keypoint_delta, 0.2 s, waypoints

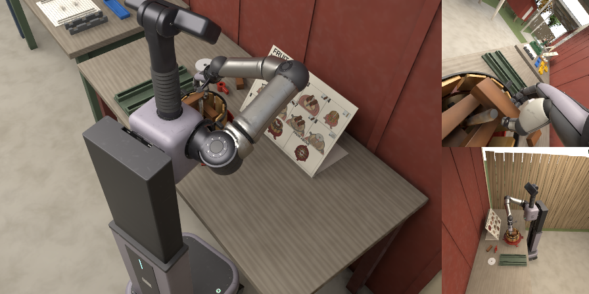R -67 1056 1143, 0 100 0, -61 1 79, 24, tips 12 20 104, 20 56 105, 5 57 105, -8 36 47. Base. Camera 1245, 0 77 64, 100 0 0

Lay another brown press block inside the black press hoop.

R502505501487499507505499486t502522493i498488497m500489496r500499500 B500500500
